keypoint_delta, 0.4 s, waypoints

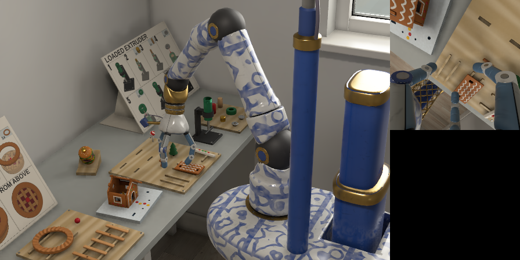R -110 1028 1716, -10 96 -25, 41 27 87, 78, tips 0 -48 146, 41 24 146, -41 24 146. Base. Camera 1085, -2 48 88, 100 4 0

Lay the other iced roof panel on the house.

R543509512516530541527487553t500500500i500500500m500501500 B500500500
